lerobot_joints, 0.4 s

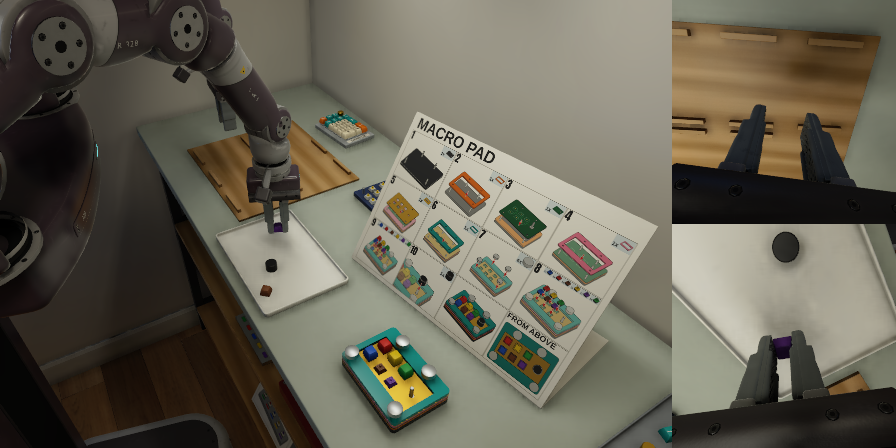R joints -41 60 28 60 0 32 -40, 418 121 46, 0 0 -100, -99 17 0, 17. L joints 40 43 22 95 0 21 -31, 365 442 119, -1 -1 -100, -15 99 -1, 36. Torso joints 867. Base. Camera 321 -674 683, 20 75 -63, 96 -27 -1
{"right_j1.pos": -40.7, "right_j2.pos": 60.1, "right_j3.pos": 27.5, "right_j4.pos": 60.2, "right_j5.pos": 0.3, "right_j6.pos": 32.2, "right_j7.pos": -40.1, "right_grip.pos": 18, "left_j1.pos": 39.6, "left_j2.pos": 42.7, "left_j3.pos": 21.6, "left_j4.pos": 94.7, "left_j5.pos": 0.0, "left_j6.pos": 21.4, "left_j7.pos": -31.1, "left_grip.pos": 38, "t1.pos": 867.3, "forward.pos": 0.0, "left.pos": 0.0, "turn_left.pos": 0.0}

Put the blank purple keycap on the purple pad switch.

{"right_j1.pos": -29.7, "right_j2.pos": 49.3, "right_j3.pos": 32.5, "right_j4.pos": 70.7, "right_j5.pos": 0.5, "right_j6.pos": 28.2, "right_j7.pos": -34.1, "right_grip.pos": 14, "left_j1.pos": 39.6, "left_j2.pos": 42.8, "left_j3.pos": 21.5, "left_j4.pos": 94.6, "left_j5.pos": 0.0, "left_j6.pos": 21.4, "left_j7.pos": -31.0, "left_grip.pos": 38, "t1.pos": 867.3, "forward.pos": 0.0, "left.pos": -0.1, "turn_left.pos": 0.0}
